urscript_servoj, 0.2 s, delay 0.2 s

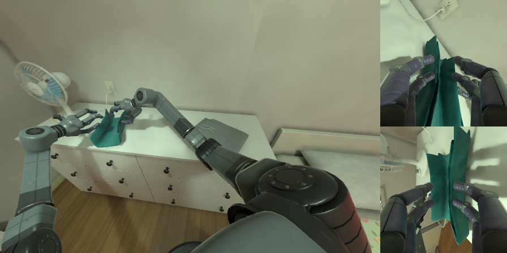R joints 47 17 -16 66 -127 63 -48, 896 -97 114, 63 51 -59, -29 -55 -78, 43, tips 22 -31 176, 22 31 176, -22 31 176, -22 -31 176. L joints 51 0 2 43 -116 56 -108, 943 25 120, 60 -74 -30, -29 -55 78, 43, tips 22 31 176, 22 -31 176, -22 -31 176, -22 31 176. Torso joints 525. Camera 118 -52 558, 62 -47 -63, -60 -80 0
servoj([0.8262, 0.2975, -0.2799, 1.1530, -2.2201, 1.0975, -0.8309]) # right
rq_move(182) # right
set_thumb([0.022, -0.031, 0.176]) # right
set_index([0.022, 0.031, 0.176]) # right
set_middle([-0.022, 0.031, 0.176]) # right
set_ring([-0.022, -0.031, 0.176]) # right
servoj([0.8880, 0.0034, 0.0421, 0.7578, -2.0201, 0.9793, -1.8782]) # left
rq_move(183) # left
set_thumb([0.022, 0.031, 0.176]) # left
set_index([0.022, -0.031, 0.176]) # left
set_middle([-0.022, -0.031, 0.176]) # left
set_ring([-0.022, 0.031, 0.176]) # left
set_torso([0.525])

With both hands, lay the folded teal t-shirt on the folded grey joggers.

servoj([0.9383, 0.3067, -0.4095, 1.0769, -2.3609, 1.2421, -0.7709]) # right
rq_move(203) # right
set_thumb([0.022, -0.024, 0.176]) # right
set_index([0.022, 0.025, 0.176]) # right
set_middle([-0.022, 0.025, 0.176]) # right
set_ring([-0.022, -0.025, 0.176]) # right
servoj([0.8421, 0.0165, -0.0136, 0.8094, -2.1309, 0.9098, -2.0087]) # left
rq_move(206) # left
set_thumb([0.022, 0.025, 0.176]) # left
set_index([0.022, -0.023, 0.176]) # left
set_middle([-0.022, -0.023, 0.176]) # left
set_ring([-0.022, 0.023, 0.176]) # left
